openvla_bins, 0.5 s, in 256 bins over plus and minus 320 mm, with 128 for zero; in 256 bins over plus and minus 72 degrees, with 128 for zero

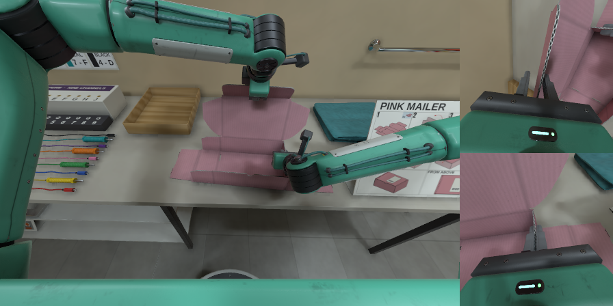R 198 0 618, 8 -26 96, 100 6 -6, 2. L 83 -191 529, 7 7 100, -8 99 -7, 27. Base. Head 0 47. Camera 509, 0 -68 -73

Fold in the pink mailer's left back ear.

128 128 128 128 128 128 0 111 134 107 117 127 116 63 128 128 128 128 128
